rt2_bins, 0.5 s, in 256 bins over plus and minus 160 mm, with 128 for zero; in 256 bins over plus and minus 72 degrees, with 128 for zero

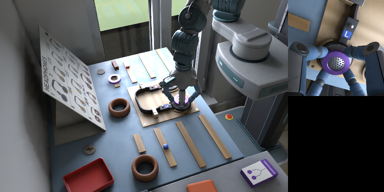R 386 62 34, 0 0 -100, -41 -91 0, 50, tips 0 -35 157, 35 0 157, 0 34 157, -34 0 157. Camera 716 716 768, -19 -69 -70, -95 31 -5

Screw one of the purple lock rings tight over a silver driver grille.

0 128 128 128 128 128 128 159 128 116 131 146 128 133 128 146 133 110 128 133
